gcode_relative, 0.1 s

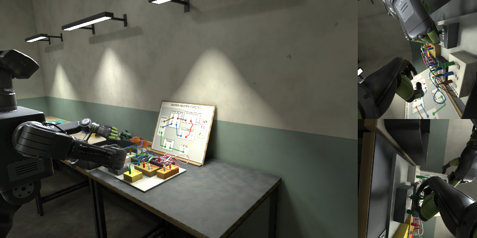R 478 81 69, 60 -53 -60, 71 69 10, 1, tips 18 34 107, 20 56 108, 7 45 63, -10 43 56, -22 41 51. L 580 156 161, 82 -36 -44, 34 93 -13, 12, tips 17 -28 107, 17 -66 108, 6 -44 74, -10 -41 66, -21 -39 60. Base. Camera -188 -1033 564, 72 66 -21, 67 -74 -4

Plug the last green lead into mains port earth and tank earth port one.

T1 G91 G1 X-0.3 Y-0.6 Z-0.1 A0.0 B0.0 C0.0 S0.0
T1 M100 (thumb) 1.4 3.8 -1.9
T1 M100 (index) 0.7 -3.3 -2.7
T2 G91 G1 X0.0 Y0.0 Z0.0 A0.0 B0.0 C0.0 S12.6
